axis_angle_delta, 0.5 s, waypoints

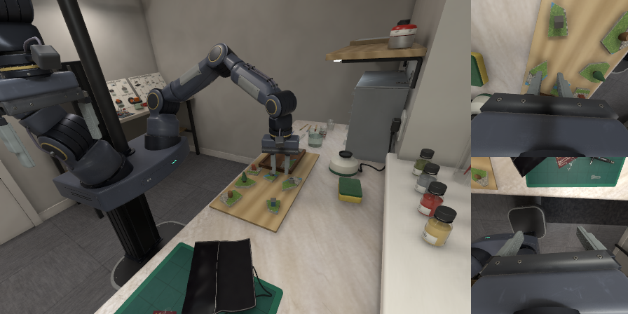R 313 -326 1117, 0 0 -100, 0 -100 0, 110. L 614 88 870, 0 1 -100, -99 -13 0, 30. Base. Camera 762 -512 1253, -41 79 -47, 90 42 -9

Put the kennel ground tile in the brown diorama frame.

right position: 0.0 -0.1 0.0
left position: 0.4 -9.7 -0.5; rotation: -0.06 0.01 1.00 9.1
base: 0.0 0.0 0.0
